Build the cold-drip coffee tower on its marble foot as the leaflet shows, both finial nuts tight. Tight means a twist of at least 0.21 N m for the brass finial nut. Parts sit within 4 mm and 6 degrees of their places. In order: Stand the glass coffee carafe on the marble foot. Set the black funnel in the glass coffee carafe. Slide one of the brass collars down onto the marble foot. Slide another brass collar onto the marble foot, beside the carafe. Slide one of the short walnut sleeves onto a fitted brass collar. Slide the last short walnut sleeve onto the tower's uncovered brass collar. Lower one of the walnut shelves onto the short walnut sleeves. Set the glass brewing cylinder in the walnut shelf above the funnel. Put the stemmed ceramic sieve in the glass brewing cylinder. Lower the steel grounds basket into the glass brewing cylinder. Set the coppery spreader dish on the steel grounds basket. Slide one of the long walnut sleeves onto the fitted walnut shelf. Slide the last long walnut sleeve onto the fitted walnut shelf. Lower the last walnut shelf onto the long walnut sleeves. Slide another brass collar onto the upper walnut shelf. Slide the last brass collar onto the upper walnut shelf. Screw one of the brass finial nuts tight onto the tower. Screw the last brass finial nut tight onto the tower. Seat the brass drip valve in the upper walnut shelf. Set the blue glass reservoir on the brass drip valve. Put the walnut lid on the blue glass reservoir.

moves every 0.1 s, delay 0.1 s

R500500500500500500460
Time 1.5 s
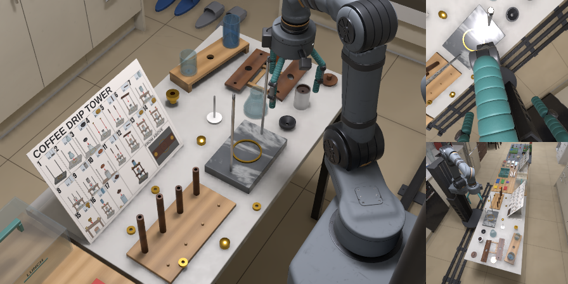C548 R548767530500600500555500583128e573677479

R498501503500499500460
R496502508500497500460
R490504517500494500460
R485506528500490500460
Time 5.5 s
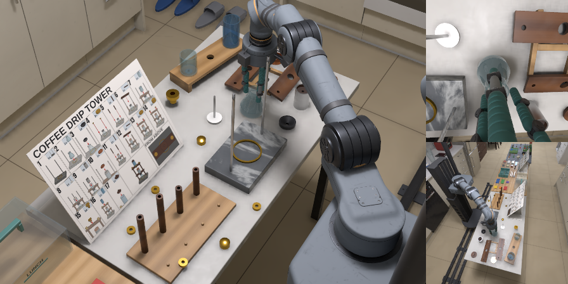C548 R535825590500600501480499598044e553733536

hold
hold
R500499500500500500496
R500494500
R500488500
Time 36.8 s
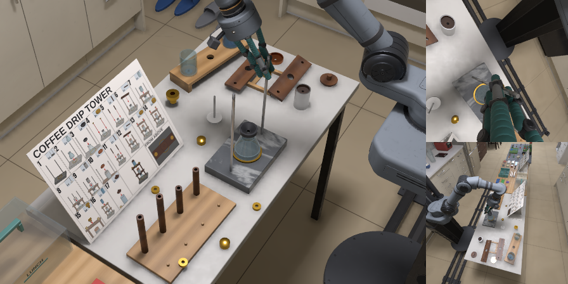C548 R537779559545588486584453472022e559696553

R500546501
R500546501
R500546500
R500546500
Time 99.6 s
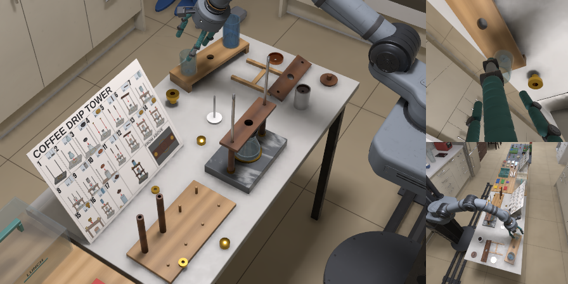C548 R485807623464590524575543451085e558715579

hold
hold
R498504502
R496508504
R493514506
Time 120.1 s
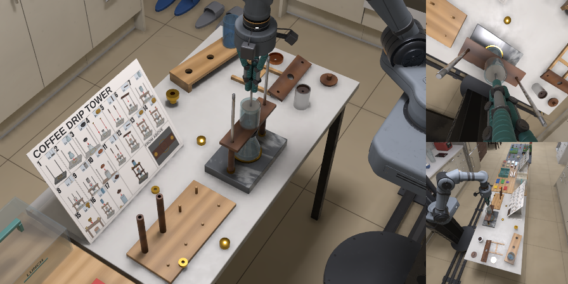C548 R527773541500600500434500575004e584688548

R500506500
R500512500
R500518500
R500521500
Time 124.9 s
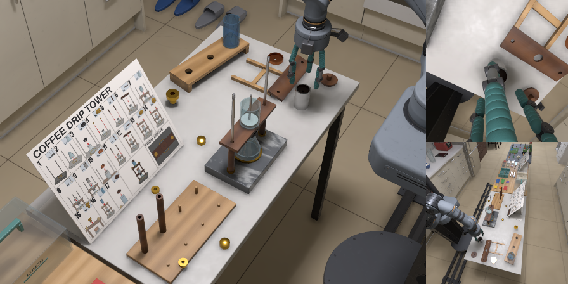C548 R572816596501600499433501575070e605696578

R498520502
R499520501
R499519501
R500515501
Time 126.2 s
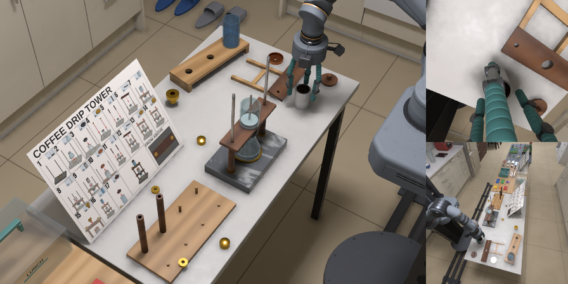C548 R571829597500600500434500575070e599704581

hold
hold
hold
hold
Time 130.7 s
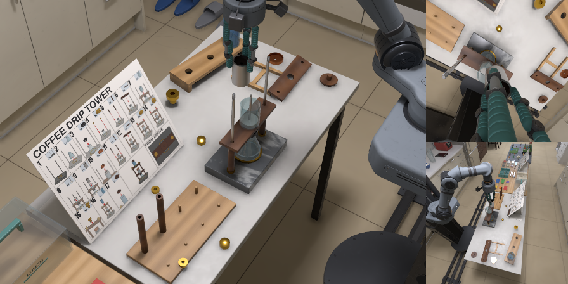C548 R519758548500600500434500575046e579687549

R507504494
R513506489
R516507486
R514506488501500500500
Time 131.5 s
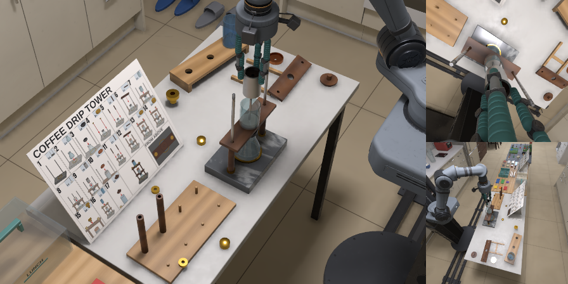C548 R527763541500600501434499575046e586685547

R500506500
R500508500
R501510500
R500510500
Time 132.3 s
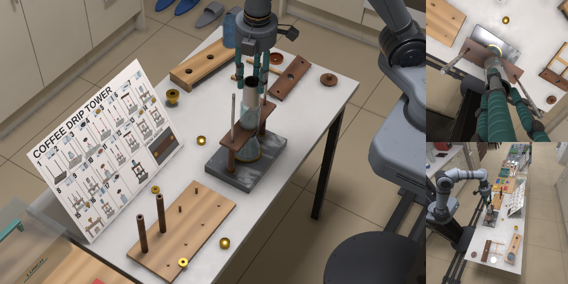C548 R527771541500600501434499575046e585686547

R500511500
R500511500
R500509500e500507502
R500505500e499504501
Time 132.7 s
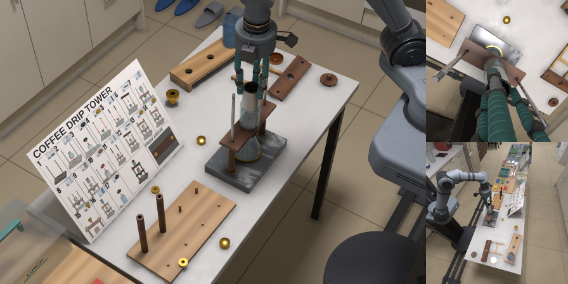C548 R527776541500600501434499575046e584687547

Re501502501
R500500500
hold
R500501500
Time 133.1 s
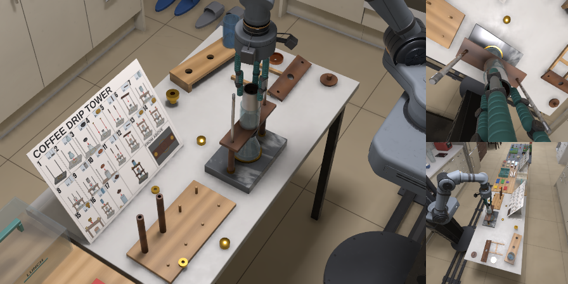C548 R527777542500600501434499575046e584689548

R500505500
R500510500
R500515500
R500517500
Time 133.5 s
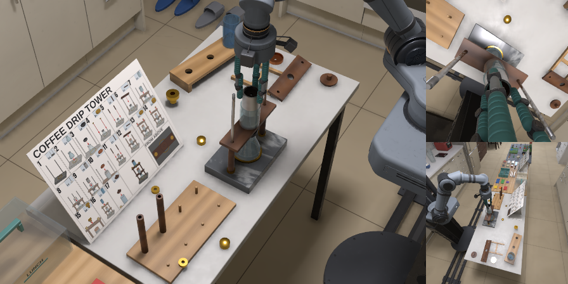C548 R527780541500600501434499575046e583689548

R500515500
R500511500
R501508500
R501507500
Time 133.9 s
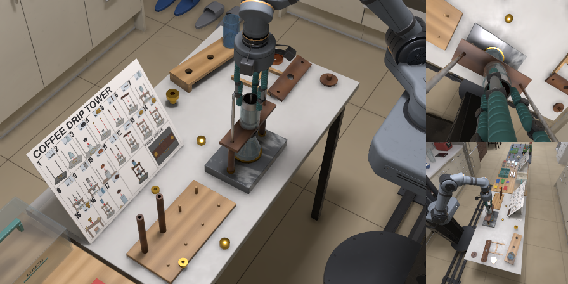C548 R527786541500600501434499575046e582691548

R500504500
hold
hold
R500502500500500500516
hold
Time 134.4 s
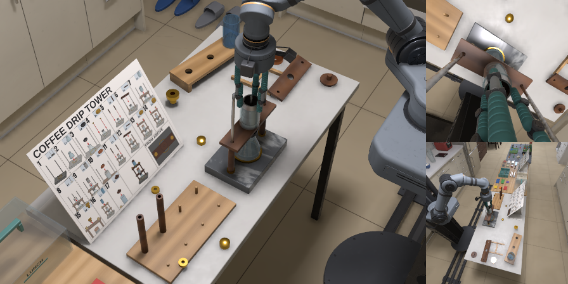C548 R527787541500600501434499575046e582692548

hold
hold
hold
hold
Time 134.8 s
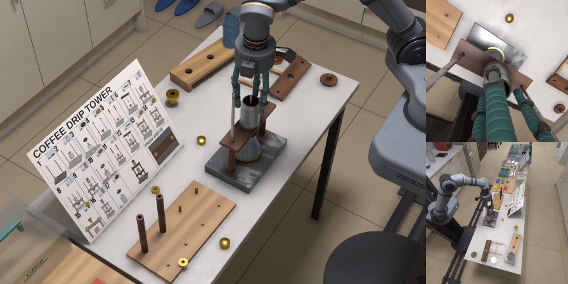C548 R527787541500600501434499575062e582692548

hold
hold
R499494500
R499487500
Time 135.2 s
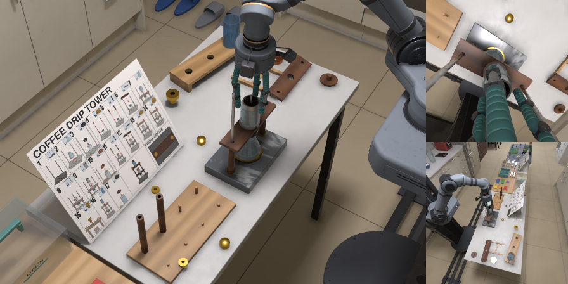C548 R527787541500600501434499575062e582692548

R500478500
R500473501
R499480507
R497493515500501499500
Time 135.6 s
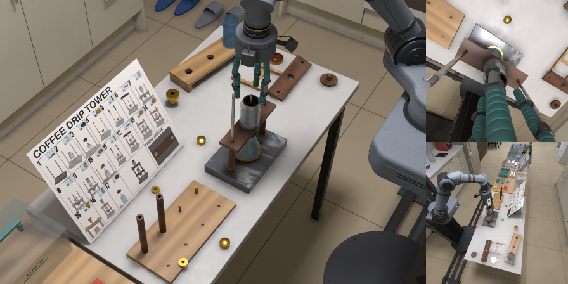C548 R527777542499600501434499575062e584689548

R495507527500503499500
R494516536500504500510
R493520544500504500500
R493521548500504500500
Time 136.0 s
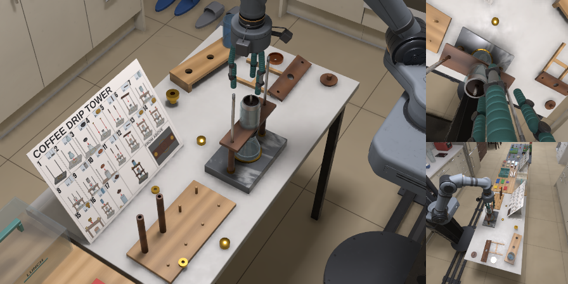C548 R525781554500600500437500578064e582690553

R492522549500504500500
R492522549500505501500
R492522549501505501500
R494522549501505501500
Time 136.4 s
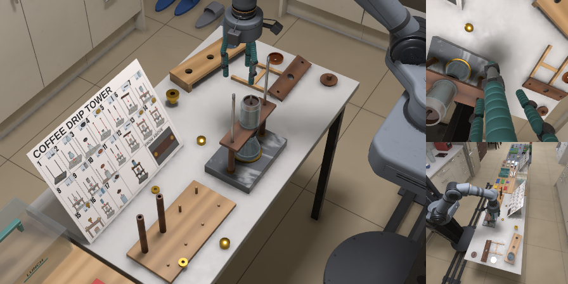C548 R521791576501600500443501582072e576697563

R496523549501504501500
R500523549501504501500
R506523548501505501500
R511523547501505500500
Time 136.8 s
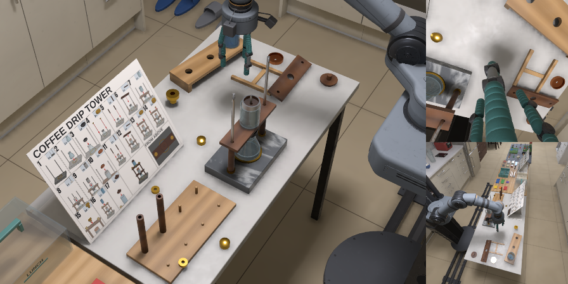C548 R520801597501600500448501586072e572706575

R517523546501505500500
R521523543500505501500e513517527
R526522541500505501500
R530521540501504501500
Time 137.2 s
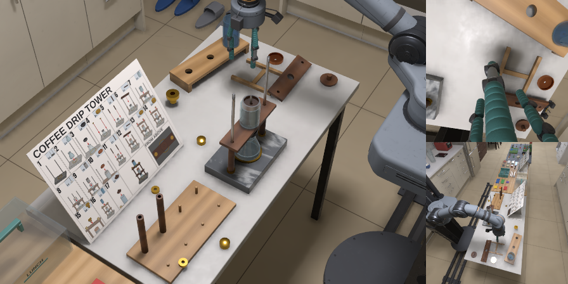C548 R528811617501600499455501589072e574714587

R531522539501504500500
R531522538500505500500
R530522539500505500500
R530521539501505500500
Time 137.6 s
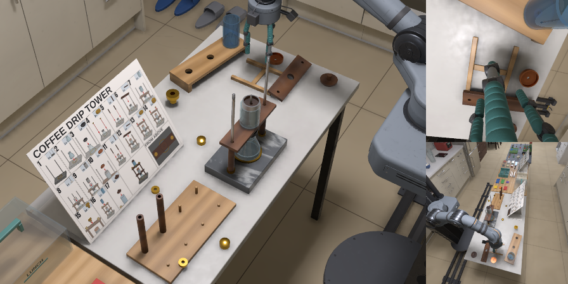C548 R542821634501600499462501592072e580720598

R528520536501504501500
R525517531501503501500
R519513523501503500500
R511508514
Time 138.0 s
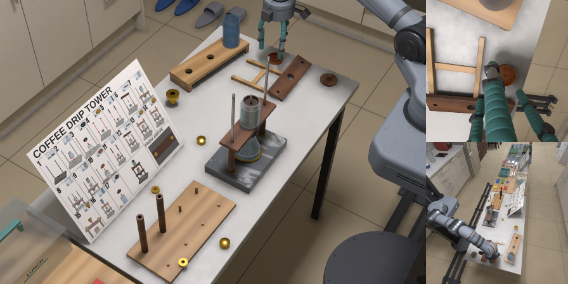C548 R554829648500600499467501594072e587727608

R504503506
hold
hold
hold
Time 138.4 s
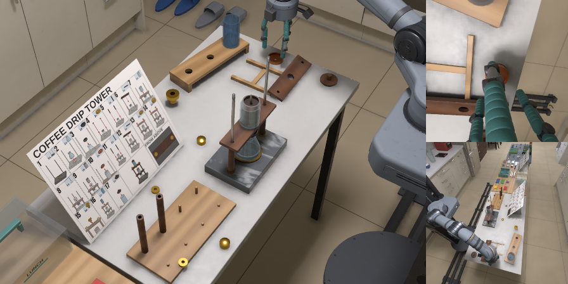C548 R556830651500600500468500595072e588729610

R499504501
R499509501
R498514502
R498518502500501500500
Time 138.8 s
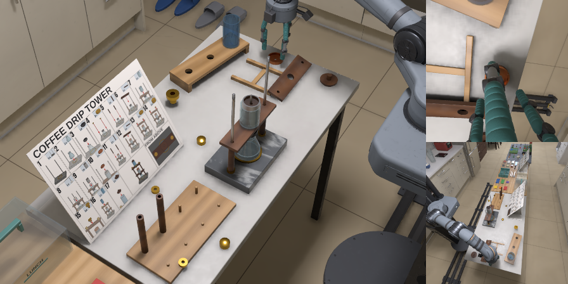C548 R555833651500600500468500595072e588731610

R499519501
R500518501
R500514501
R499510501
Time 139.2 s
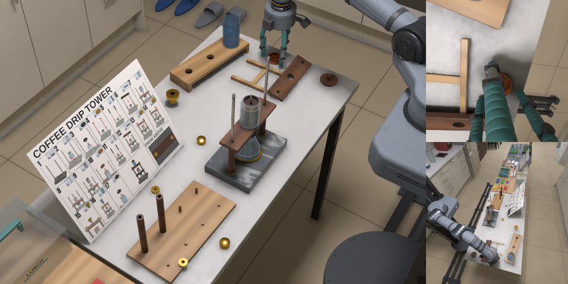C548 R555841652501600500469501595072e586737611

R500505500
hold
hold
R500500500500500500478
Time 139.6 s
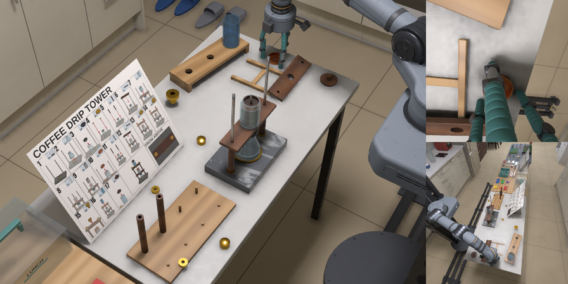C548 R555843652500600500468500595072e586739611

R499500500
hold
hold
hold
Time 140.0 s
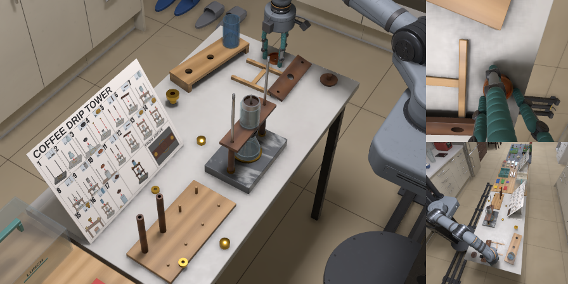C548 R555843652500600500468500595054e586739611

hold
R500500500
R500495500500500500496
R500489500e505495498
R500485500e503493499
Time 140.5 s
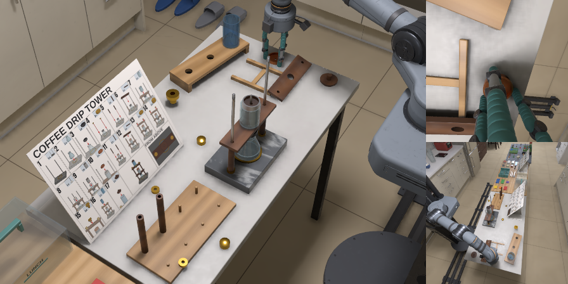C548 R555842652500600500468500595053e586738611

R501486500
R500492500
hold
hold
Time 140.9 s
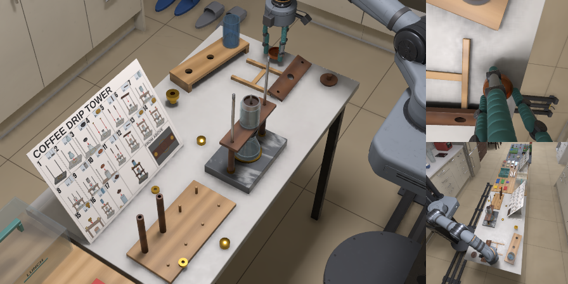C548 R555837652500600500469500595052e587735611

R498497495
R496493488
R493486477
R489481468
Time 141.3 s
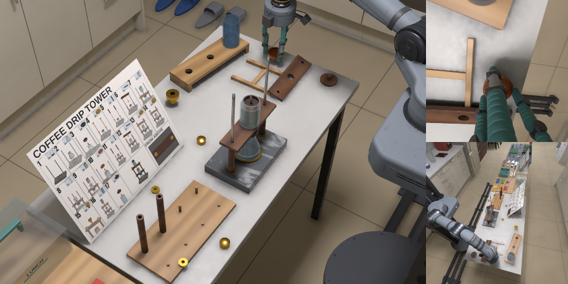C548 R554835649500600500469500595052e587732609

R487476461
R486474457
R485473456
R485474456
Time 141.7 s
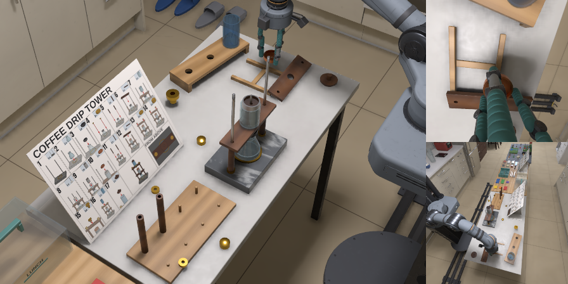C548 R549825633500600501468499595052e586719600

R485474456
R485474456
R485473456e498481473
R485474456e498485474
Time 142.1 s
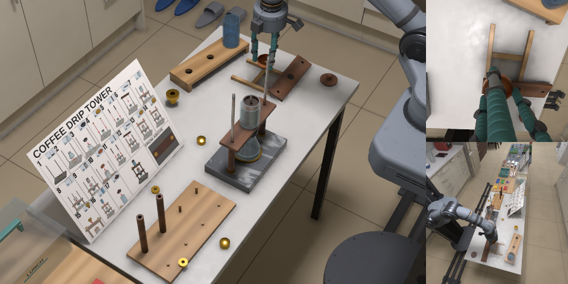C548 R542814615500600501469499595052e584708587

R485474456
R485474456
R484474456
R485474456
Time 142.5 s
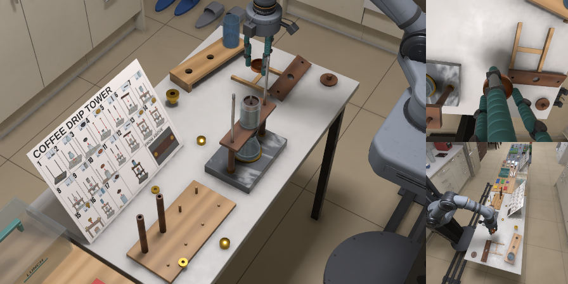C548 R535802595500600501469499595052e584700575

R485474456499500500500
R485474456
R485474457
R484474457
